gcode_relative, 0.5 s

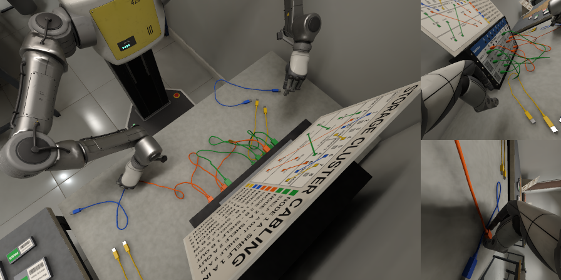R 438 -368 15, -55 -34 -77, 58 -81 -6, 14, tips 15 29 134, 16 71 135, 7 47 80, -11 44 71. L 623 349 193, 14 -21 -97, -66 71 -25, 11, tips 15 -31 134, 16 -70 135, 7 -47 80, -11 -43 71. Base. Camera 830 -220 941, -29 24 -93, 65 76 -1

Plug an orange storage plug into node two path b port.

T1 G91 G1 X0.0 Y0.0 Z0.0 A0.0 B0.0 C0.0 S7.4
T1 M100 (thumb) 0.7 5.1 0.0
T1 M100 (index) 0.9 -3.8 -0.3
T2 G91 G1 X0.0 Y0.0 Z0.0 A0.0 B0.0 C0.0 S11.7
